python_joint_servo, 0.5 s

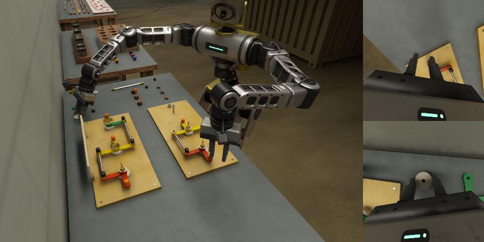R joints 93 44 -110 65 -95 50 33, 644 -354 877, 47 -5 -88, -11 -99 0, 40. L joints 87 49 -76 78 -95 100 50, 521 319 966, 1 0 -100, 38 -92 0, 28. Torso joints 374. Base. Camera 1008 621 1496, -60 -56 -58, -68 74 -1
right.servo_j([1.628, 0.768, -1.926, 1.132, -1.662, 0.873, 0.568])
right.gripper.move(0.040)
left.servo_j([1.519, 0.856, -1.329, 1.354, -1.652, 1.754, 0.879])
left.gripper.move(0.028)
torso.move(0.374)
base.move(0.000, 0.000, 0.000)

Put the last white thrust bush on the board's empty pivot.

right.servo_j([1.742, 0.799, -1.939, 1.213, -1.641, 0.962, 0.589])
right.gripper.move(0.030)
left.servo_j([1.517, 0.856, -1.329, 1.355, -1.653, 1.751, 0.879])
torso.move(0.375)
